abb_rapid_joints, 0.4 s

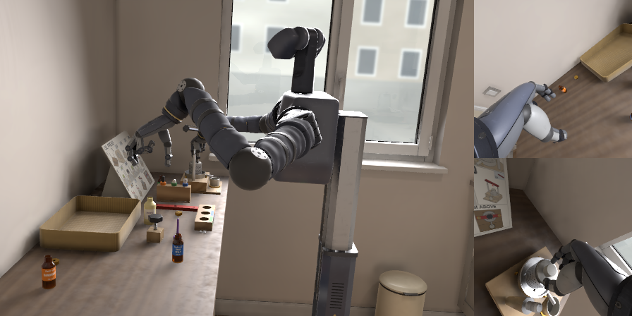R joints 21 72 -19 64 44 -60 53, 474 -744 148, 1 -1 -100, 45 -89 1, 20, tips 15 22 125, 16 72 126, 6 43 74, -10 41 64, -22 40 58. L joints 67 69 -41 127 70 -93 49, 469 291 375, 0 0 -100, -100 0 0, 73, tips 15 -3 125, 24 -91 126, 7 -91 125, -10 -40 66, -22 -39 60. Torso joints 829. Base. Camera 196 1540 682, 3 -97 -22, -100 -4 6
T_ROB_R: MoveAbsJ [21.0,71.7,-18.8,63.7,44.3,-59.6,53.0], vmax, fine, tool0;
T_ROB_R: g_MoveTo 20.4;
T_ROB_R: Set_thumb [15.1,22.2,124.5];
T_ROB_R: Set_index [15.5,72.2,125.6];
T_ROB_R: Set_middle [5.8,42.9,73.8];
T_ROB_R: Set_ring [-10.0,40.9,63.9];
T_ROB_R: Set_little [-21.9,39.7,57.9];
T_ROB_L: MoveAbsJ [66.7,68.6,-41.5,126.8,69.5,-93.5,49.1], vmax, fine, tool0;
T_ROB_L: g_MoveTo 72.8;
T_ROB_L: Set_thumb [15.0,-2.8,124.7];
T_ROB_L: Set_index [24.0,-90.6,125.6];
T_ROB_L: Set_middle [6.6,-90.7,125.3];
T_ROB_L: Set_ring [-9.8,-40.1,65.9];
T_ROB_L: Set_little [-21.5,-38.8,59.5];
Set_torso [828.9];
Set_base [0.0,0.0,0.0];

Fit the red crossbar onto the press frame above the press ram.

T_ROB_R: MoveAbsJ [22.4,73.9,-20.3,65.3,46.1,-61.2,53.3], vmax, fine, tool0;
T_ROB_R: Set_thumb [15.2,22.3,124.5];
T_ROB_R: Set_index [15.4,71.9,125.5];
T_ROB_R: Set_middle [5.7,43.1,74.2];
T_ROB_R: Set_ring [-10.0,39.9,65.5];
T_ROB_R: Set_little [-21.4,38.7,59.5];
T_ROB_L: MoveAbsJ [66.6,68.7,-41.4,126.9,69.6,-93.4,49.0], vmax, fine, tool0;
T_ROB_L: g_MoveTo 73.5;
T_ROB_L: Set_thumb [15.1,-2.2,124.7];
T_ROB_L: Set_index [24.0,-90.8,125.6];
T_ROB_L: Set_middle [6.6,-90.8,125.3];
T_ROB_L: Set_ring [-9.9,-40.1,65.7];
T_ROB_L: Set_little [-21.3,-38.7,59.5];
